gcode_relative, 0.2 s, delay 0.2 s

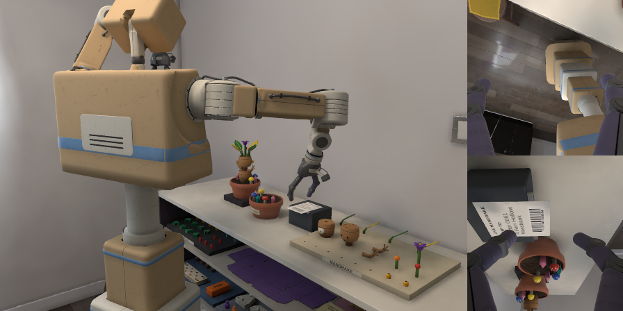R 443 -346 138, 15 31 -94, -89 46 1, 67, tips 0 -42 146, 0 42 147. L 403 243 505, 0 0 -100, 0 -100 0, 126, tips 0 75 146, 0 -74 147. Base. Camera -842 -809 565, 85 49 -20, 50 -87 -1

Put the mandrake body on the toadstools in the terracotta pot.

T1 G91 G1 X-11.3 Y-37.6 Z-13.6 A1.1 B-0.5 C1.4 S67.9
